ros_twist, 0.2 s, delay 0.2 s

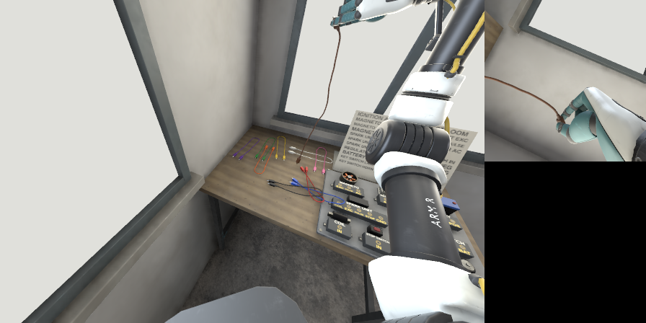R 574 -406 580, 94 10 -32, -11 99 -1, 0, tips 17 37 124, 16 57 126, 7 45 63, -10 43 56, -22 42 51. Base. Camera 107 -27 592, 71 -20 -67, -25 -97 1

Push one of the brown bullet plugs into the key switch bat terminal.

twist: {linear: {x: 0.000, y: 0.000, z: 0.000}, angular: {x: 0.00, y: 0.00, z: 0.00}}
gripper: {position: 0.000}
thumb: {thumb_x: 0.000, thumb_y: 0.000, thumb_z: 0.000}
index: {index_x: 0.000, index_y: 0.000, index_z: 0.000}
middle: {middle_x: 0.000, middle_y: 0.000, middle_z: 0.000}
ring: {ring_x: 0.000, ring_y: 0.000, ring_z: 0.000}
little: {little_x: 0.000, little_y: 0.000, little_z: 0.000}
cmd_vel: {linear: {x: 0.000, y: 0.000}, angular: {z: 0.00}}
